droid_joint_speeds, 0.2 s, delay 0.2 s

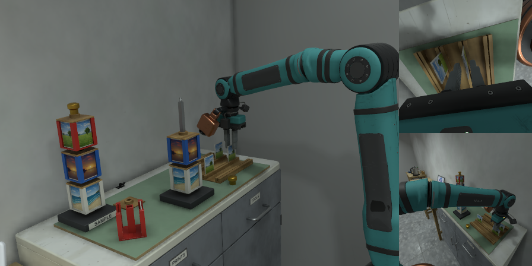R joints 38 4 100 0 75 -105, 563 -392 85, 0 0 -100, -92 38 0, 20. Camera 311 1012 520, 25 -93 -26, -97 -24 -6

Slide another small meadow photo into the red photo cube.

[-0.01, 0.01, 0.00, 0.00, 0.01, 0.01, 1.00]
